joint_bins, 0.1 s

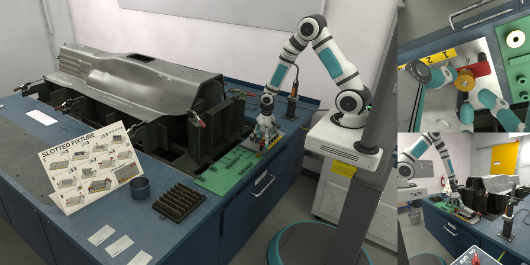R joints 4 35 126 -21 18 0, 470 -53 107, 2 -11 -99, 96 26 -1, 40, tips 0 -26 147, 113 -36 129, 16 21 147, -15 29 148, -113 -36 129. Torso joints 743. Base. Camera -166 1357 996, 54 -68 -50, -78 -62 0

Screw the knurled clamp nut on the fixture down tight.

122 128 131 93 130 158 59 128 128 128 128 128 128 128 128 128 128 127 127 128 128 128 128 128 128 128
